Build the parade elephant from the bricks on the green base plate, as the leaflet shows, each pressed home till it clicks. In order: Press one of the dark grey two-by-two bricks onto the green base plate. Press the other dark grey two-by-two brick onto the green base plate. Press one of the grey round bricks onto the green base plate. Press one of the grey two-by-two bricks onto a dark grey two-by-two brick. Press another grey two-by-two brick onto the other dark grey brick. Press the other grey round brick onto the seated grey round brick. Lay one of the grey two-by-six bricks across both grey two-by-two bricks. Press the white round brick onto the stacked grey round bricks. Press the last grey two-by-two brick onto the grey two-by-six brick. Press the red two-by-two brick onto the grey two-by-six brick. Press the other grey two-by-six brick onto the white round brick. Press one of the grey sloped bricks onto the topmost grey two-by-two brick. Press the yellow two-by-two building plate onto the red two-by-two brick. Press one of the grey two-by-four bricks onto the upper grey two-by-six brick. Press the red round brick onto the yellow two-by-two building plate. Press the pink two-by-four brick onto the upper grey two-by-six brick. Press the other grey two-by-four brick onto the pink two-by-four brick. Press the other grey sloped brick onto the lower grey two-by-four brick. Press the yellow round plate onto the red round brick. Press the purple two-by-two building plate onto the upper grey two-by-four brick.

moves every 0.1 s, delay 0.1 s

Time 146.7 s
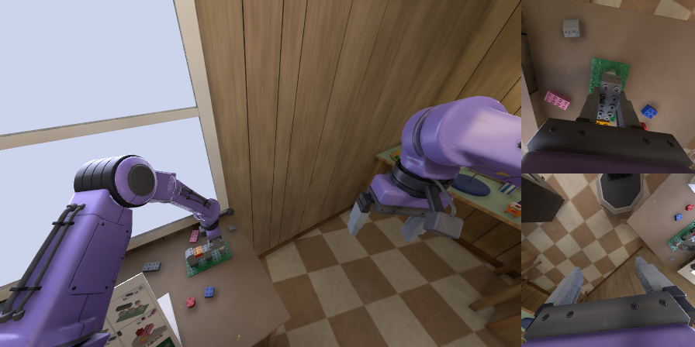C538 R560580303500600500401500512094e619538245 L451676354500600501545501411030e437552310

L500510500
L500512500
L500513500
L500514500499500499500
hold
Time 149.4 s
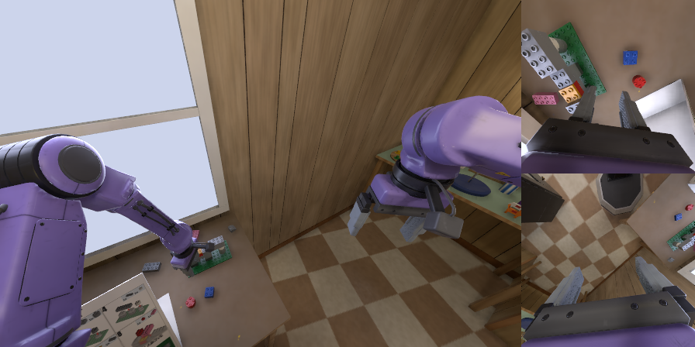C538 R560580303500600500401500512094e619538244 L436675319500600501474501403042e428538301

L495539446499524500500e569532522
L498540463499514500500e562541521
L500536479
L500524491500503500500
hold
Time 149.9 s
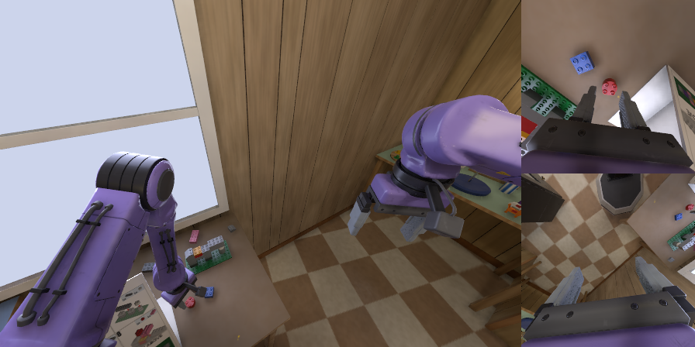C538 R560579303500600500401500512094e619538244 L434689304500600500454500411042e449552308

hold
hold
hold
hold
L500505500
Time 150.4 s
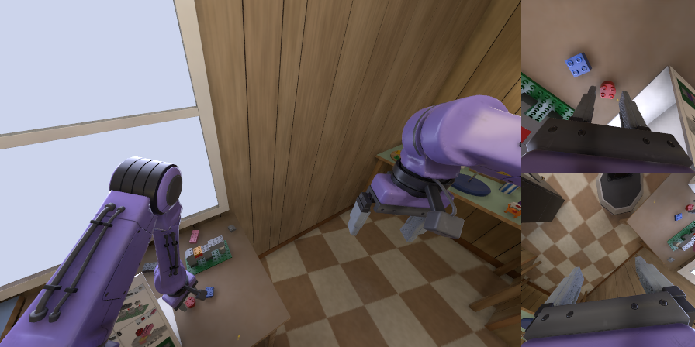C538 R560579303500600500401500512094e619538244 L434690304500600500453500412042e450553309

L500510500
L500514500
L500515500
L500515500
L500514500
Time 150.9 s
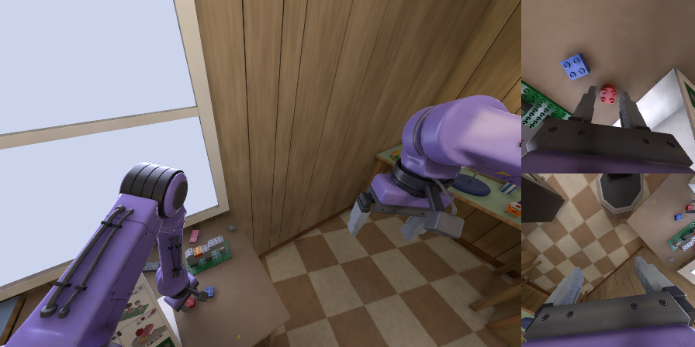C538 R560579303500600500401500512094e619538244 L434695304500600500453500412042e451558310

hold
L500505500501500500477
hold
hold
hold
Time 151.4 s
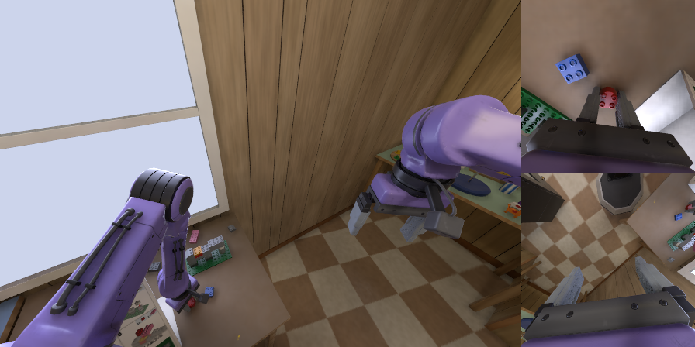C538 R560579303500600500401500512094e619538244 L434698304500600501453500412030e453561311

L500498500
L500486503500499500500
L502472508500496500500
L507462522500488500500
L512459538499478500500
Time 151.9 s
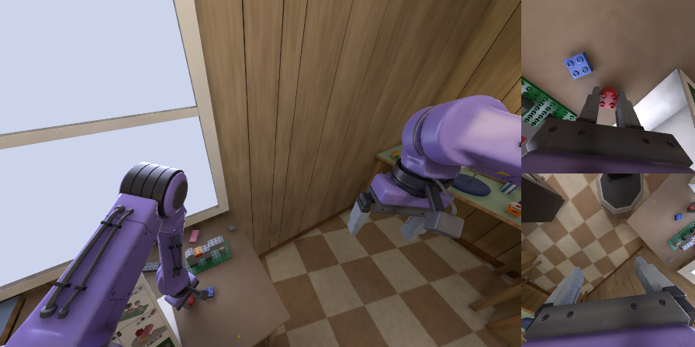C538 R560579303500600500401500512094e619538244 L435690307500600501457501410030e448553309

L516459551499468500500
L516460558500460499500
L512461561500456499500
L507462560500454499500e475487489
L495466556500458500500e479493492
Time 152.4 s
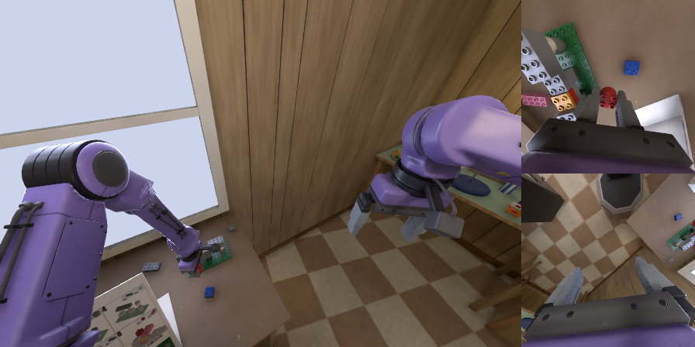C538 R560579303500600500401500512094e619538244 L440674330500600500511500401030e429540302

L483473548500464500500e481497495
L479488535500475500500
L481503523500485500500
L489509511
L495506505
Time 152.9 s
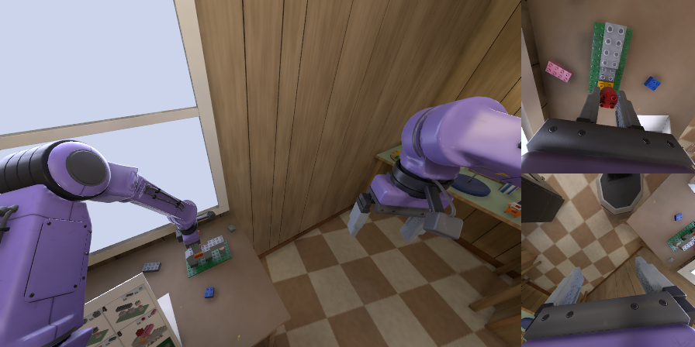C538 R560580303500600500401500512094e619538244 L434670344500600499545500411030e424543303

hold
hold
hold
hold
L500503500
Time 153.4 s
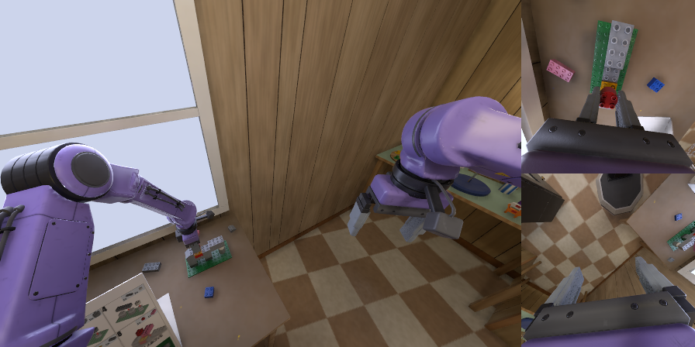C538 R560580303500600500401500512094e619538244 L433670345500600500545500411030e424543303

L501505500501500500500
L501507499
L501507499
L499507499
L498507499
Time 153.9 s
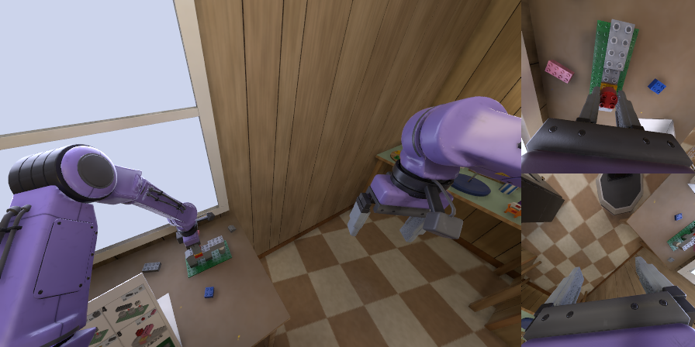C538 R560580303500600500401500512094e619538244 L434673344500600501545501411030e424544304

L498506500
L499506500
L500505500
L500505500
L500505499
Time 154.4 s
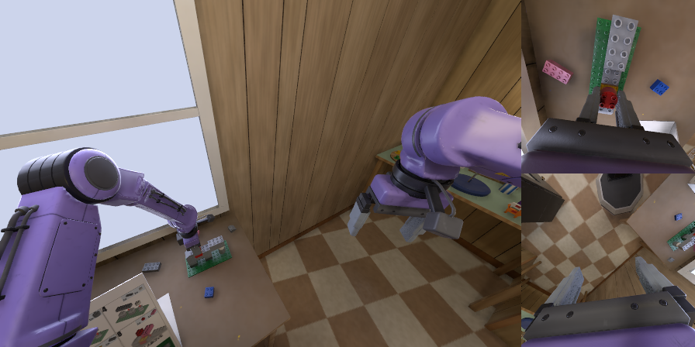C538 R560580303500600500401500512094e619538244 L433675344500600501545501411030e424546305

L500507499
L500509499
L500510499
hold
hold
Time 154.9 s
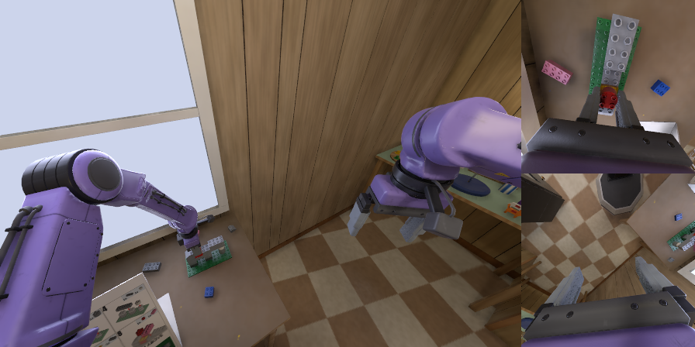C538 R560580303500600500401500512094e619538245 L433676345499600501545501411030e424547306

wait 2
L500504500
L500501500
hold
L500501499500500500517
hold
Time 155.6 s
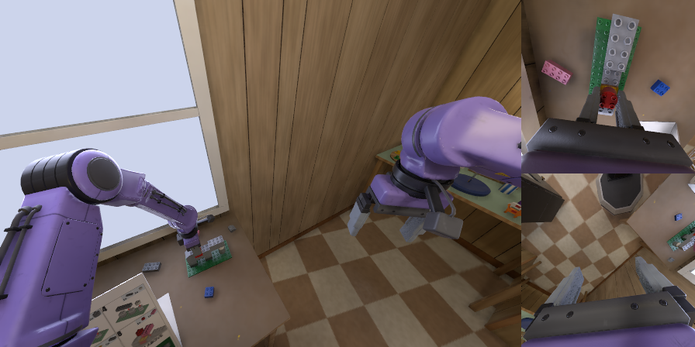C538 R560580303500600500401500512094e619538244 L433675344500600501545501411030e425546305

hold
L500500500
L500497500
L500484500
L499469502
